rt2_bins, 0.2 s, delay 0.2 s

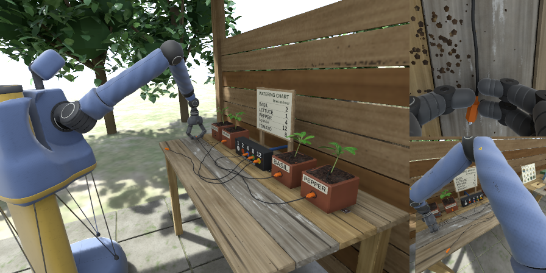R 738 -521 32, 0 1 -100, -65 76 0, 2, tips 0 -15 158, 15 9 159, -15 11 160. Base. Camera -627 -1304 524, 85 44 -29, 44 -89 -7

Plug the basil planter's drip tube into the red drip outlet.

0 121 119 144 126 128 112 255 128 128 128 128 128 128 128 128 128 128 128 128
